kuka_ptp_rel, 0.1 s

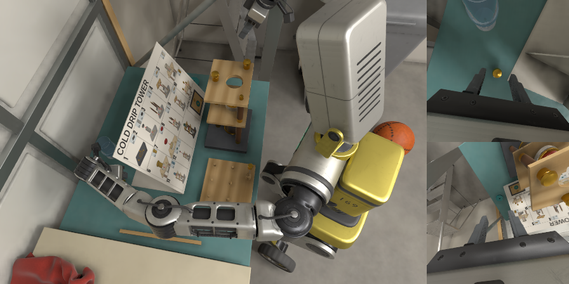R joints 123 57 -82 107 -78 100 -137, 427 -239 369, 40 7 -91, -18 98 0, 44. L joints 89 34 -104 37 -66 72 -57, 623 334 63, 14 -21 -97, -83 -56 0, 52. Torso joints 286. Base. Camera 112 405 971, 28 -36 -89, -85 -53 -5

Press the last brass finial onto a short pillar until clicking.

L: PTP_REL {A1 -0.60, A2 -0.17, A3 0.07, A4 -0.25, A5 0.00, A6 -0.48, A7 -0.17}
